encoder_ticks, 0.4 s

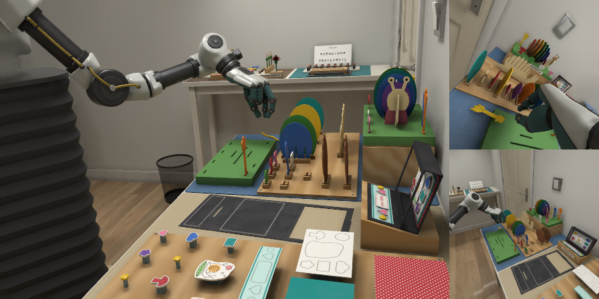R joints 31 7 70 -34 -80 61, 561 -404 105, 2 -15 -99, 43 -89 14, 13, tips 20 39 124, 22 60 128, 7 75 127, -10 43 56, -21 42 50. Torso joints 456. Base. Camera -134 -1306 383, 51 80 -31, 83 -56 -9
2397,2131,2840,1658,1138,2739,13,20,39,124,22,60,128,7,75,127,-10,43,56,-21,42,50,456,0,0,2048

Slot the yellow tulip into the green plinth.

2403,2133,2832,1666,1138,2792,10,19,43,123,23,62,129,4,77,126,-10,44,55,-21,41,51,456,0,0,2048
